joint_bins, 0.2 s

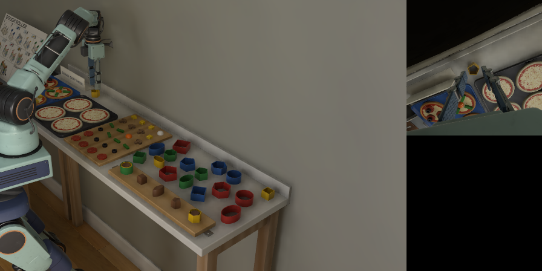R joints -29 60 36 54 -31 74 58, 499 458 66, -1 0 -100, 0 -100 0, 43. Torso joints 365. Base. Camera -334 -1490 968, 52 71 -48, 82 -57 5

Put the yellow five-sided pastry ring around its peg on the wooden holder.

128 128 128 127 128 128 128 80 128 128 128 128
